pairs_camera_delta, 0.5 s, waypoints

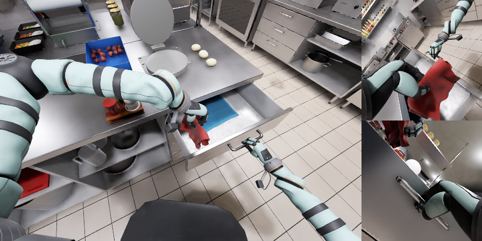R 279 97 607, -33 -23 92, -28 -90 -32, 0, tips 13 37 100, 18 40 104, 4 34 100. L 54 13 478, 2 57 82, -96 26 -15, 2, tips 14 -31 103, 18 -46 105, 3 -46 104. Base. Head 6 46. Camera 1323, -2 -57 -82

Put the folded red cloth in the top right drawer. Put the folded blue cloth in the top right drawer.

R: position x=+1 y=+0 z=-2 rotation rx=+0.1 ry=+0.0 rz=-0.2 grip=+3 thumb thumb_x=-2 thumb_y=-10 thumb_z=-1 index index_x=+2 index_y=+10 index_z=+2 middle middle_x=-1 middle_y=+7 middle_z=+2 | L: position x=+0 y=+0 z=-1 grip=-2 thumb thumb_x=+1 thumb_y=-13 thumb_z=-5 index index_x=-1 index_y=+8 index_z=-3 middle middle_x=+0 middle_y=+5 middle_z=-2 | base forward=+0 left=+0 turn_left=+0.0 | head pan=+0.1 tilt=+0.0
